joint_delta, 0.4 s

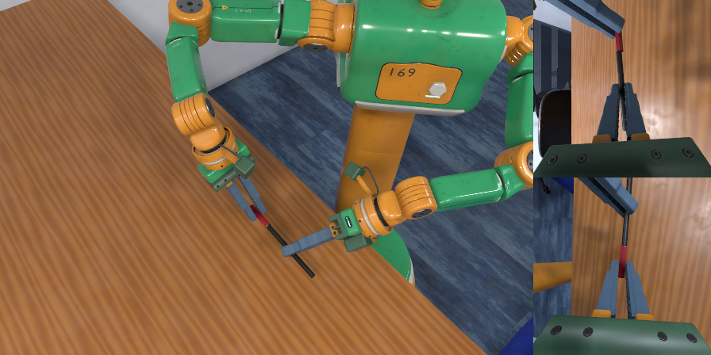R joints -35 97 29 105 -64 71 -28, 325 -263 98, 8 42 -91, 67 -70 -26, 10. L joints 63 3 -76 77 -106 42 -79, 389 -193 85, 13 -79 -60, -54 45 -72, 7. Torso joints 704. Camera 887 -200 894, -63 -5 -78, -10 99 2

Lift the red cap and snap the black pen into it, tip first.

R500500500501500498500490 L469518505521485473538493
